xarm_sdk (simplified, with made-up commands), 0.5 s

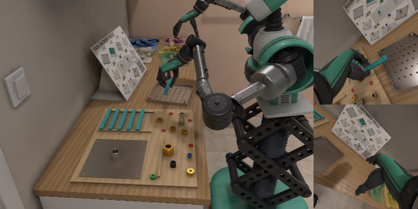R 400 -328 239, 0 0 -100, 100 0 0, 96, tips 15 -12 123, 21 106 124, 4 106 125, -13 107 122, -28 104 102. L 474 41 124, 5 -1 -100, -100 9 -5, 11, tips 15 -34 124, 23 -61 126, 6 -60 125, -10 -43 56, -22 -42 51. Base. Camera 398 1110 625, 10 -87 -49, -99 -10 -3
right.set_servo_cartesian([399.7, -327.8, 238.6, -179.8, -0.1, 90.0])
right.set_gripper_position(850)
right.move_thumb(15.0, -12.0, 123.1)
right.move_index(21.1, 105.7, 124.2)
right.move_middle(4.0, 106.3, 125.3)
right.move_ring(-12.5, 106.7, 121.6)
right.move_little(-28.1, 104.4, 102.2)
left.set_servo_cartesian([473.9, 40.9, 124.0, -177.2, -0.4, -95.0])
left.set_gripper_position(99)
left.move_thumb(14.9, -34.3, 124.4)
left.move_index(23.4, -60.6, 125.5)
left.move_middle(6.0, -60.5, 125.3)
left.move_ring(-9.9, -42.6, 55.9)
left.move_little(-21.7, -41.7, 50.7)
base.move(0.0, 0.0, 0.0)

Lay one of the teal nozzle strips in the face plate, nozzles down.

right.set_servo_cartesian([399.6, -327.7, 238.7, -179.8, -0.2, 90.0])
left.set_servo_cartesian([424.4, -49.5, 85.0, -177.6, -0.5, -98.9])
left.set_gripper_position(0)
left.move_thumb(16.1, -49.0, 119.8)
left.move_index(22.8, -53.1, 122.6)
left.move_middle(5.4, -52.9, 122.3)
left.move_ring(-10.1, -42.9, 55.8)
left.move_little(-21.2, -41.3, 51.0)
base.move(0.1, -0.3, 0.0)
